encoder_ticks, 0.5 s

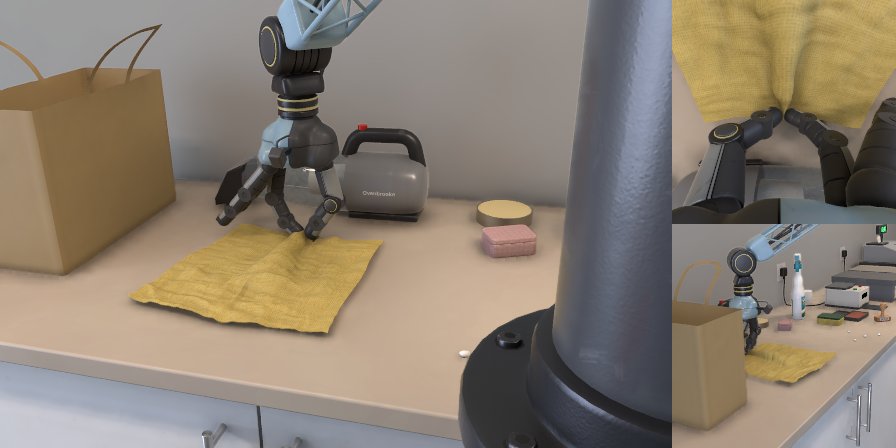R joints -46 77 12 44 -14 60 -41, 636 708 24, 0 0 -100, -13 99 0, 1, tips 0 -14 175, 30 123 158, 0 10 178, -30 125 157. Torso joints 691. Camera -197 212 424, 82 43 -38, 46 -89 -3
1520,2929,2186,2547,1894,2729,1578,1,0,-14,175,30,123,158,0,10,178,-30,125,157,691

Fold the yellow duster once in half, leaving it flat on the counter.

1521,2914,2187,2567,1895,2724,1580,0,0,1,169,30,117,164,0,-14,167,-30,118,163,690
